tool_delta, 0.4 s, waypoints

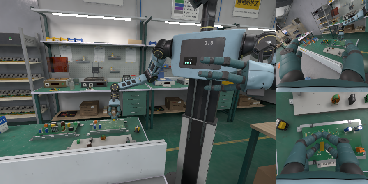R -165 417 853, 4 85 -53, -100 -1 -10, 0, tips 19 -6 131, 19 7 131, -19 12 131, -19 -12 131. L 204 47 378, -82 7 57, 54 43 72, 112, tips 19 66 131, 19 -66 131, -19 -66 131, -19 66 131. Base. Camera 500, 0 25 97, 100 -2 0

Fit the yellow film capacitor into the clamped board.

R476486506506499491500t500503499i500495498m500495498r500505498 L500500500 B500500500
